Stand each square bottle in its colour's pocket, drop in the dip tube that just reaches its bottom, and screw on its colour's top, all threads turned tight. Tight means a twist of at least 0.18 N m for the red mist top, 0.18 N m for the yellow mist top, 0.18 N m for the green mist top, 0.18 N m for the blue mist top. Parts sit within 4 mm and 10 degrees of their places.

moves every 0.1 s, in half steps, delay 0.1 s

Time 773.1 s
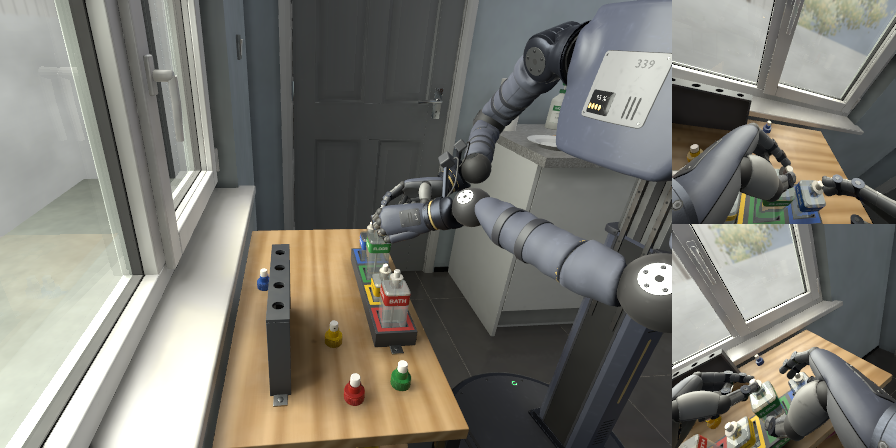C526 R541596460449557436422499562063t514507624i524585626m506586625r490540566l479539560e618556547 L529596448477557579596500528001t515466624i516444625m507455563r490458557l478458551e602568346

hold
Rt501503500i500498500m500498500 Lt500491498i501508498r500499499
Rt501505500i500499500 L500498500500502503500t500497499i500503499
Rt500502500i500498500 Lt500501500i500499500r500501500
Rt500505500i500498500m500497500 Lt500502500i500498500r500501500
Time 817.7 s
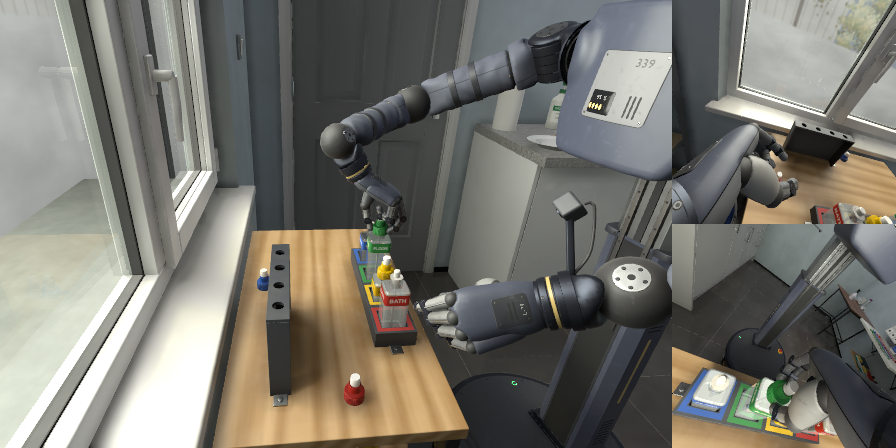C526 R529599449500600500599500489027t515525624i524568625m506567625r490540563l479540557e551539508 L537583358464557574590500544016t515475624i515431625m506457574r490460566l478461560e641531294

R501502498499574502500t502519495r500500497l500500498
R502502501499596502500m500490497r500500497l501500498e538502575
R500502503500602500500r500500497l501501498
R499502502498602499500
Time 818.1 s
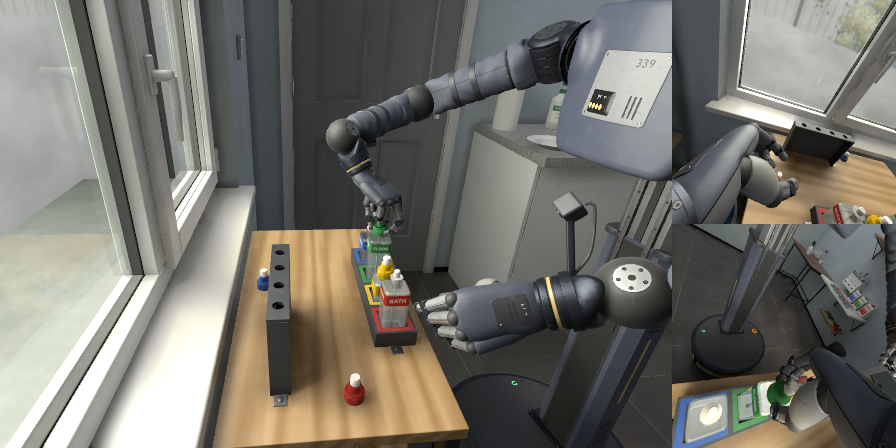C526 R529599449500600501572501431027t515525624i524568625m506567625r490540560l479540554e558540522 L537583358464557574590500544016t515475624i515431625m506457574r490460566l478461560e641531294

R498502499497600500500r500501497l500500498
R498502499499600502500
R500502500499598502500t503520495l500501498
R500502500499592502500
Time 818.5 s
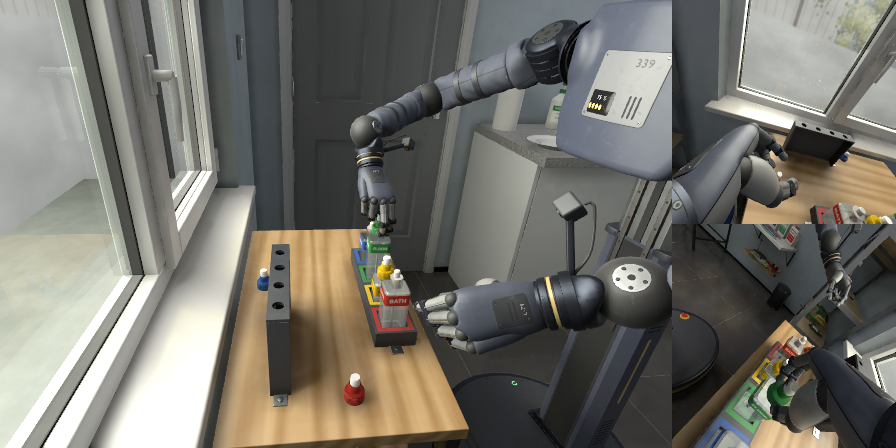C526 R529599449500600501505501400027t515525624i524567625m506567625r490541557l479540552e569539536 L537583358464557574590500544016t515475624i515431625m506457574r490460566l478461560e641531294

R501502498500588500500r500501499l500501499e538508530
R502502497498586499500e549544513
R501502498499590502500e559578493
R500504500502596501500t504520494r499501499e554588473
